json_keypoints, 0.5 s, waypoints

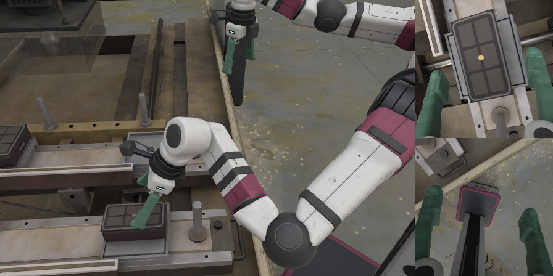R 523 64 407, 0 0 -100, 0 -100 0, 100. L 432 525 285, 36 35 -87, 70 -72 0, 100. Camera 38 764 840, 50 -58 -65, -75 -66 0
{"right": {"points": [523.0, 63.5, 527.4, 523.1, 123.6, 407.4, 523.1, 3.6, 407.3]}, "left": {"points": [389.4, 483.5, 388.6, 474.1, 482.0, 284.6, 390.7, 568.2, 284.6]}}

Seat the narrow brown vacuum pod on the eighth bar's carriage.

{"right": {"points": [523.1, 63.8, 526.9, 523.1, 123.9, 406.9, 523.1, 3.9, 406.9]}, "left": {"points": [409.5, 508.8, 320.4, 494.8, 508.4, 216.9, 410.6, 593.9, 216.7]}}
